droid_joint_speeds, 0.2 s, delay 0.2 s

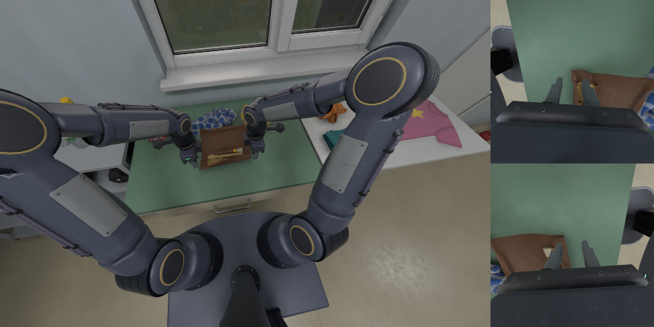R joints -14 29 4 111 -28 50 -51, 410 -117 852, 0 0 -100, -100 0 0, 36. L joints -14 29 2 111 -27 49 -55, 411 129 852, 0 0 -100, 100 0 0, 36. Torso joints 435. Base. Head -10 60. Camera 38 -12 1432, 49 -9 -87, -18 -98 0

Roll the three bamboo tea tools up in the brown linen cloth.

[-0.04, 0.18, 0.03, -0.20, 0.03, 0.01, 0.04, 0.42, -0.02, 0.14, 0.02, -0.14, 0.02, -0.04, 0.02, 0.39, 0.000, 0.000, 0.000, 0.00, 0.00, 0.00]
